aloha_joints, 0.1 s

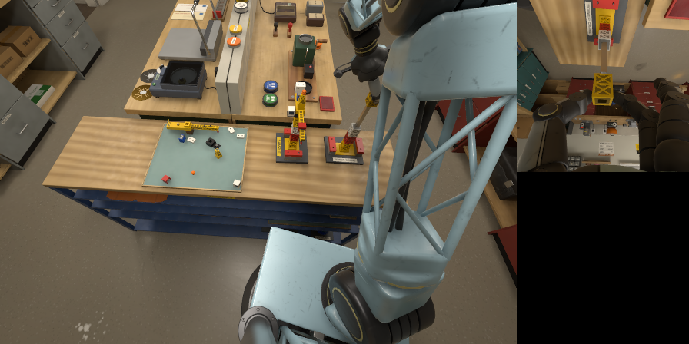R joints -36 25 -28 104 -25 55 13, 699 4 1174, 11 -51 -85, 98 21 0, 28, tips 0 -28 175, 30 95 176, 0 24 177, -30 94 177. Torso joints 567. Base. Camera 3 221 1701, 47 13 -87, 28 -96 0
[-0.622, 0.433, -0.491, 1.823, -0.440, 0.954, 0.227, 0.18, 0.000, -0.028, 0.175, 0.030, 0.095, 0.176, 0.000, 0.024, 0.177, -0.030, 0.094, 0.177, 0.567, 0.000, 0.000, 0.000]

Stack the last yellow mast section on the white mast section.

[-0.623, 0.443, -0.489, 1.828, -0.439, 0.947, 0.232, 0.09, 0.000, -0.013, 0.171, 0.030, 0.095, 0.177, 0.000, 0.003, 0.170, -0.030, 0.094, 0.177, 0.567, 0.000, 0.000, 0.000]
